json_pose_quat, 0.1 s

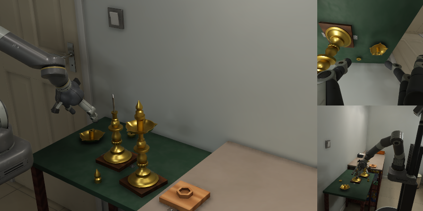R 523 86 190, 48 10 -87, -8 99 7, 95, tips 0 -66 176, 30 124 158, 0 53 178, -30 124 157. Base. Camera -630 -1249 1002, 71 57 -41, 62 -79 -3
{"arm": {"position": [0.523, 0.086, 0.190], "rotation": [0.250, -0.030, 0.967, 0.044], "gripper": 0.095, "thumb": [0.000, -0.066, 0.176], "index": [0.030, 0.124, 0.158], "middle": [0.000, 0.053, 0.178], "ring": [-0.030, 0.124, 0.157]}, "base": [0.000, 0.000, 0.000]}

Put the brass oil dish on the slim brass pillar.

{"arm": {"position": [0.550, 0.121, 0.163], "rotation": [0.256, -0.108, 0.959, 0.055], "gripper": 0.077, "thumb": [0.000, -0.057, 0.176], "index": [0.030, 0.124, 0.157], "middle": [0.000, 0.041, 0.178]}}
